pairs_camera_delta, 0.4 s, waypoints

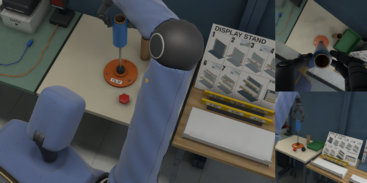R -68 -258 1478, -2 53 84, 98 -13 11, 48, tips 0 -35 176, 15 35 178, -15 35 178. Camera 1445, 2 -54 -84

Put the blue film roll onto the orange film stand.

position x=-4 y=+71 z=+114 rotation rx=+0.0 ry=+0.1 rz=+0.0 grip=-15 thumb thumb_x=+0 thumb_y=+17 thumb_z=-5 index index_x=+0 index_y=-13 index_z=-3 middle middle_x=+0 middle_y=-14 middle_z=-3
